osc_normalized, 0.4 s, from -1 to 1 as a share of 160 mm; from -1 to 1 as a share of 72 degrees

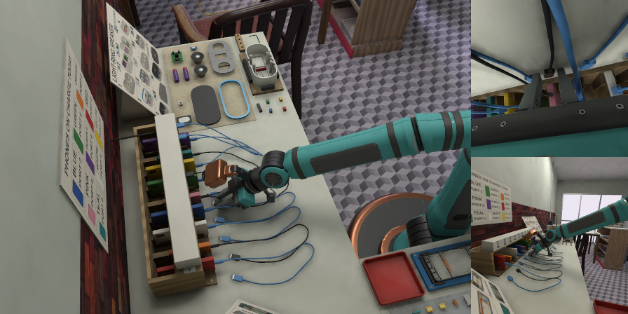R 705 -304 867, 68 -24 -69, 33 94 0, 26. Camera 889 310 1964, -21 -55 -81, -92 39 -3

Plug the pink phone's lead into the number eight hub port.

[0.000, 0.002, -0.003, 0.000, 0.000, 0.000, 1.00]
